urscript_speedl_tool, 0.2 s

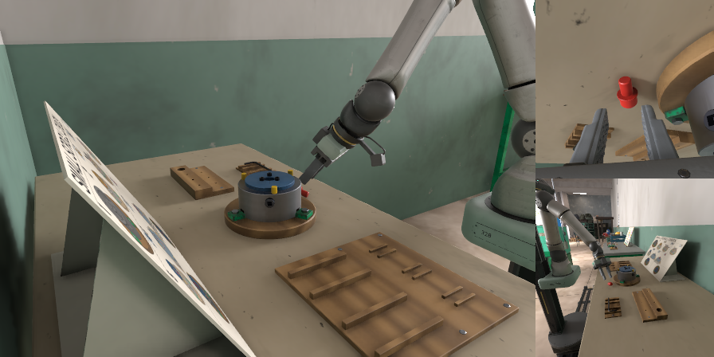R 89 293 813, -53 79 31, -50 0 -87, 32. Camera 348, -1 35 94, 100 2 0

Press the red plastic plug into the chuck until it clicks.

speedl(in_tool([0.000, 0.001, 0.000, 0.00, 0.00, 0.00]), a=5)
rq_move(181)
